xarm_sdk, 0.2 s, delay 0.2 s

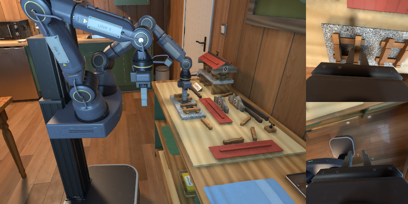R 320 -330 283, 0 0 -100, 0 -100 0, 29. L 555 167 56, 0 0 -100, 14 -99 0, 15. Base. Camera 345 -1008 610, 1 90 -44, 100 -2 -1
right.set_servo_cartesian([320.3, -329.7, 282.5, -179.8, -0.1, 0.1])
right.set_gripper_position(225)
left.set_servo_cartesian([555.5, 166.5, 56.1, 180.0, 0.0, 7.9])
left.set_gripper_position(117)
base.move(0.0, 0.0, 0.0)

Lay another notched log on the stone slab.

right.set_servo_cartesian([320.4, -329.7, 282.5, -179.9, -0.1, 0.2])
left.set_servo_cartesian([555.3, 166.9, 56.5, 180.1, 0.0, 8.0])
left.set_gripper_position(225)
